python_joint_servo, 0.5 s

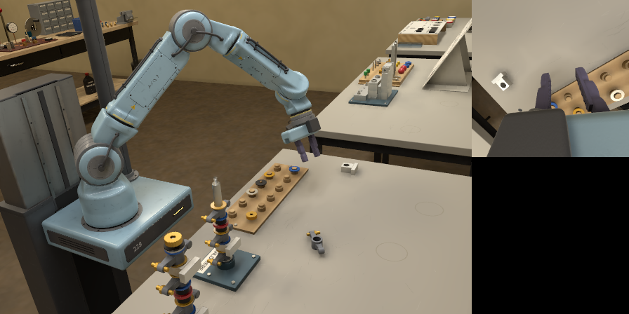R joints -52 40 -8 93 -44 49 80, 519 364 126, 41 -19 -89, -41 -91 0, 36. Torso joints 542. Base. Camera 911 -698 666, -47 77 -43, 87 49 -9
arm.servo_j([-0.904, 0.699, -0.139, 1.629, -0.769, 0.852, 1.397])
arm.gripper.move(0.036)
torso.move(0.542)
base.move(0.000, 0.000, 0.000)

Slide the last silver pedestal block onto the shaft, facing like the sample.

arm.servo_j([-0.861, 0.905, 0.027, 1.272, -0.732, 0.934, 1.052])
